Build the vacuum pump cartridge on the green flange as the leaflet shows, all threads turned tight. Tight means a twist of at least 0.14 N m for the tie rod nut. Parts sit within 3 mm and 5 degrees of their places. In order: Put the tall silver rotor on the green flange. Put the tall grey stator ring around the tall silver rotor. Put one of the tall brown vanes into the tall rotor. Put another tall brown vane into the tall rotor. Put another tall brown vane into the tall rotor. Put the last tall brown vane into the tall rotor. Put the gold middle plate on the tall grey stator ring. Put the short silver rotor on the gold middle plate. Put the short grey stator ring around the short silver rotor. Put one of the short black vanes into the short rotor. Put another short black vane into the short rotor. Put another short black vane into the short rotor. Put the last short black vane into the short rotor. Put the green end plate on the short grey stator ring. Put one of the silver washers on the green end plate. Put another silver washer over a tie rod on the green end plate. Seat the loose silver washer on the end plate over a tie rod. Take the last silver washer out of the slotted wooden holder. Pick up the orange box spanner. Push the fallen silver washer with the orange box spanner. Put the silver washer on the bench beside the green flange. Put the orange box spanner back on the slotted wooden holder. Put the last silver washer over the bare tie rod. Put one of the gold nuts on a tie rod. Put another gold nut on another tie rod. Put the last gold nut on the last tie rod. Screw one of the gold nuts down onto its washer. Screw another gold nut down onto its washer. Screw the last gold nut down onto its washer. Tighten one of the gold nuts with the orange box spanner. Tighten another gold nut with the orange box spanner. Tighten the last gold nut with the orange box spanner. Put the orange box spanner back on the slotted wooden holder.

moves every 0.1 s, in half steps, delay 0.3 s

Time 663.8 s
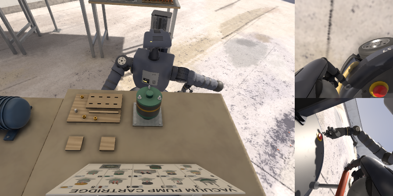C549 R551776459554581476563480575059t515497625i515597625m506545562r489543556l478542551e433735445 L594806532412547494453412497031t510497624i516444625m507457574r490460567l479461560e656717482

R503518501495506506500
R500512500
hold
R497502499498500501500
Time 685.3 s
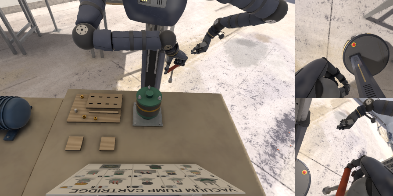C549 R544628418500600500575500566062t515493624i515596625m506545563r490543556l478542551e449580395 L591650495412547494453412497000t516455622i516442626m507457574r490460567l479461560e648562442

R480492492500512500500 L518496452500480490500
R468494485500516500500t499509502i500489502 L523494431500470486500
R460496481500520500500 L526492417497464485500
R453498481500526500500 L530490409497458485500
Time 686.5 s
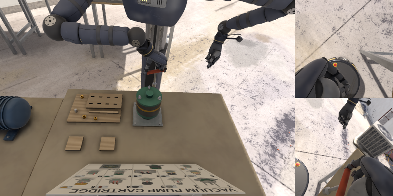C549 R517627406500600499598500520063t514492624i515595626m506545563r490543556l478542551e415577408 L608646446453560435454421460000t516455622i516442626m507457574r490460567l479461560e650544424

R427498467501542502500 L514490411493438507500
R427498467498542501500 L509490417492440510500
R425498468498542501500 L502490421492440513500
R425498468498542501500 L497492427491442516500
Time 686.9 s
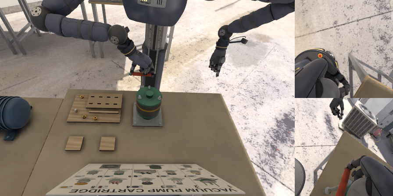C549 R501626399499600500599501487063t514492624i515595626m506545563r490543556l478542551e400575421 L613644425487555418478417448000t516455622i516442626m507457574r490460567l479461560e649537419

R427498467501542502500 L494494431491442516500
R427498467501540502500 L487496434494442519500
R427498467498540501500 L482496437495442521500
R427498467498542501500t501510502i500490501 L475496442494444523500
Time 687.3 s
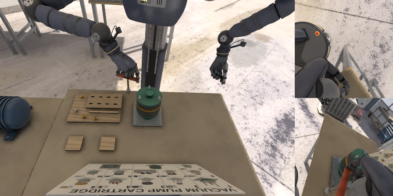C549 R484626391498600500590502456063t514492624i515595626m506545563r490543556l478542551e390571434 L614642408520550416511414451000t516455622i516442626m507457574r490460567l479461560e648533417

R427498467501542502500 L467498445495446525500
R425498468501542502500e482478534 L461500447496446527500
R425498468500542500500e486476529 L455502448497446528500
R426498466498542501500 L450504452499446530500
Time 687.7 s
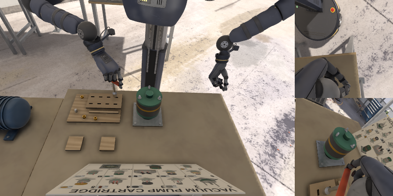C549 R466626383498600501569502427063t515492624i515595626m506545563r490543556l478542551e385567444 L609641394547554431548418469000t516455622i516442626m507457574r490460567l479461560e648535418

R427498467499542503500 L445504451500448532500
R428498469501542502500 L437506453502450535500
R430498468501540502500 L431508455503450537500
R435498472501536502500 L426510456503450537500
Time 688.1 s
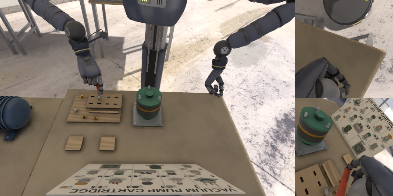C549 R449626376497600502542503409063t515492624i515595626m506545563r490543556l478542551e382563450 L598642384558566452574432495000t516455622i516442626m507457574r490460567l479461560e648544418

R442498474500532500500 L421512455504452538500
R448498477498528501500 L415514456506454542500
R456498482501526502500 L411514459509456542500
R463498484501522502500 L408516461509460542500
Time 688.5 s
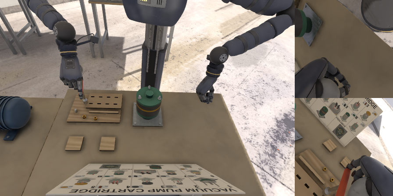C549 R435625370498600503516503401063t515492624i515595626m506545563r490543556l478542551e381562453 L580646375549584476586456524000t516455622i516442626m507457574r490460567l479461560e645558417

R471500486500518500500 L409518465511462541500
R480506492500510500500 L418516469511468538500e465558488
R492512496498504501500 L429514473511474534500
R497510499 L443512481509480528500
